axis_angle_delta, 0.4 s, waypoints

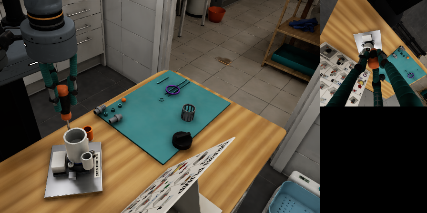R 395 55 238, -2 1 -100, -100 7 2, 31. Base. Camera 880 -180 672, -47 60 -65, 74 67 8

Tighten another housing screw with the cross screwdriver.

position: 0.1 -0.1 -0.1; rotation: 0.00 0.00 -1.00 52.1; gripper: 1.8
base: 0.0 0.0 0.0
